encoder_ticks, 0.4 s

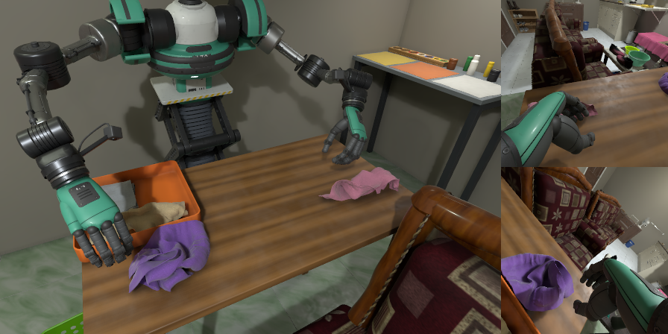R joints 93 53 -88 59 102 -45 -18, 691 -376 106, 6 5 -100, 94 32 7, 35, tips 15 22 124, 21 71 125, 4 72 125, -13 73 122, -28 74 109. L joints 49 43 -29 89 69 -66 34, 611 193 101, -12 -58 -81, -99 0 15, 32, tips 15 -23 124, 21 -70 126, 4 -70 125, -13 -70 122, -28 -73 109. Torso joints 199. Base. Camera 1140 -333 541, -73 38 -56, 46 89 1
3102,2654,1047,2723,3204,1538,1838,35,15,22,124,21,71,125,4,72,125,-13,73,122,-28,74,109,2602,2532,1720,3056,2831,1297,2435,32,15,-23,124,21,-70,126,4,-70,125,-13,-70,122,-28,-73,109,199,0,0,2048

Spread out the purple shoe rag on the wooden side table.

3085,2572,1051,2610,3193,1550,1814,33,15,23,124,21,71,125,4,71,125,-13,72,122,-28,74,109,2601,2532,1720,3056,2832,1296,2435,32,15,-23,124,21,-70,126,4,-70,125,-13,-70,122,-27,-73,109,199,0,0,2048
